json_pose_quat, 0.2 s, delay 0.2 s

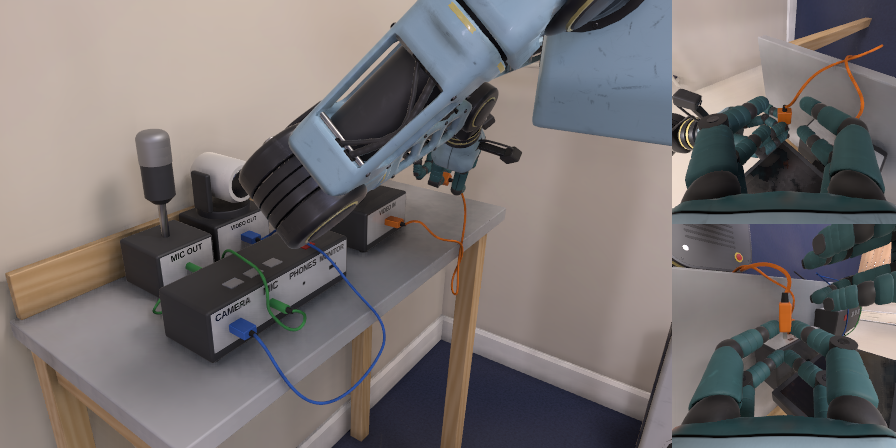R 369 -167 111, -12 70 -70, 0 71 70, 6, tips 19 -10 131, 19 12 131, -19 5 130, -19 -5 130. L 303 -135 136, 31 -67 -68, 0 71 -70, 31, tips 19 24 131, 19 -24 131, -19 -23 131, -19 23 131. Base. Camera -66 675 417, 56 -73 -40, -79 -61 0
{"right": {"position": [0.369, -0.167, 0.111], "rotation": [0.058, 0.023, -0.923, -0.380], "gripper": 0.006, "thumb": [0.019, -0.010, 0.131], "index": [0.019, 0.012, 0.131], "middle": [-0.019, 0.005, 0.130], "ring": [-0.019, -0.005, 0.130]}, "left": {"position": [0.303, -0.135, 0.136], "rotation": [0.144, -0.059, 0.914, -0.374], "gripper": 0.031, "thumb": [0.019, 0.024, 0.131], "index": [0.019, -0.024, 0.131], "middle": [-0.019, -0.023, 0.131], "ring": [-0.019, 0.023, 0.131]}, "base": [0.000, 0.000, 0.000]}

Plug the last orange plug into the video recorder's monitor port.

{"right": {"position": [0.369, -0.167, 0.112], "gripper": 0.000, "thumb": [0.019, 0.002, 0.126], "index": [0.019, -0.008, 0.121], "middle": [-0.019, -0.011, 0.121], "ring": [-0.019, 0.011, 0.121]}, "left": {"position": [0.308, -0.149, 0.118], "rotation": [0.138, -0.048, 0.908, -0.393], "thumb": [0.018, 0.023, 0.131], "index": [0.019, -0.023, 0.130]}}
